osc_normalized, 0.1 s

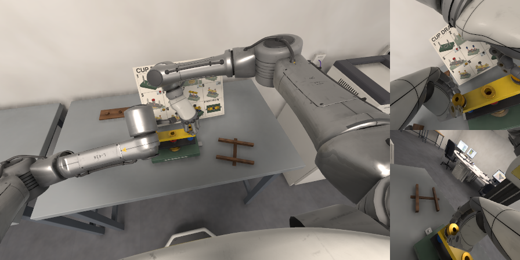R 553 -77 999, 0 0 -100, -90 -43 0, 24, tips 15 30 134, 26 70 135, 7 71 135, -11 43 68. L 554 77 1000, 0 0 -100, -98 -19 0, 24, tips 15 -29 134, 26 -70 136, 7 -68 135, -11 -43 69. Base. Camera 130 -13 1553, 59 -12 -80, -20 -98 0

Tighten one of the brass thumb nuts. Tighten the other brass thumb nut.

[-0.002, 0.000, -0.001, -0.001, 0.001, -0.174, 0.81, 0.000, 0.000, 0.000, 0.000, 0.000, 0.000, 0.000, 0.000, 0.000, 0.000, 0.000, -0.006, 0.003, 0.001, 0.000, 0.000, 0.001, -0.173, 0.83, 0.002, -0.009, -0.002, -0.003, 0.007, -0.006, 0.000, 0.000, 0.000, 0.000, 0.000, -0.012, 0.000, 0.000, 0.000]
